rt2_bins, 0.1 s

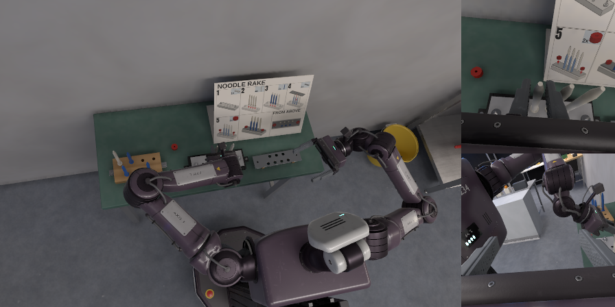R 342 -109 357, -27 95 -18, 94 22 -25, 110. L 505 148 148, 74 3 -67, 4 -100 0, 20. Base. Camera 86 350 1334, 31 -20 -93, -16 -97 16

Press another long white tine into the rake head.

0 128 128 128 128 128 128 0 127 128 129 128 128 128 200 128 128 128
